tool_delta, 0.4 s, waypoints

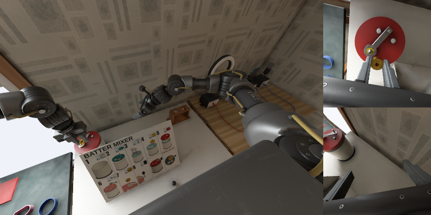R -141 518 458, -71 69 14, 20 0 98, 110. L -404 549 270, 0 100 0, 92 0 40, 25. Base. Camera 741, 0 74 67, 100 0 0

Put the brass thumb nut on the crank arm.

R500500500 L510481510500500500475 B500500500
